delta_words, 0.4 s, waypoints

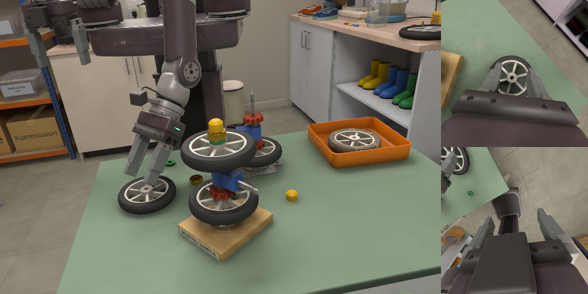R -368 133 763, 0 100 0, -99 0 13, 94. L -188 333 571, -42 76 -50, -76 0 65, 53. Camera 394, -4 45 89, 100 9 0

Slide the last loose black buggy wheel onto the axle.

R right 0 tipaway 0 L right 1 down 25 close 8
